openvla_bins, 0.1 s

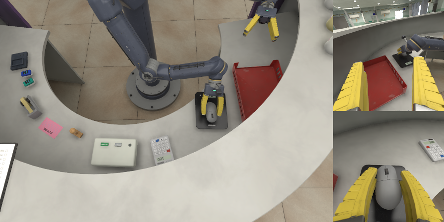R 231 14 1072, -5 96 29, -99 -8 8, 58. L 456 -362 1010, -29 94 -18, -95 -26 19, 110. Camera 1840, -5 -36 -93

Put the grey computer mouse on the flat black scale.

129 128 133 128 129 130 104 128 128 128 128 128 128 255
